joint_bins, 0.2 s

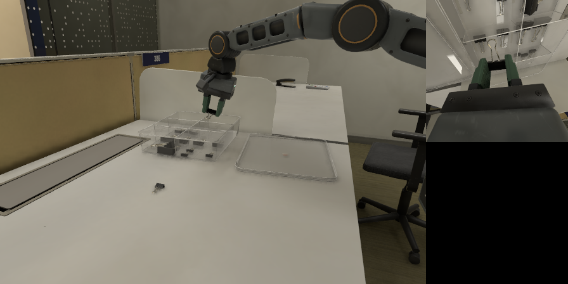R joints 19 64 39 0 63 64, 701 -219 118, 23 -8 -97, 97 13 22, 31. Torso joints 421. Camera 388 571 312, 35 -88 -33, -93 -37 1

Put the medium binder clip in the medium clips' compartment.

134 145 103 130 132 131 1 128
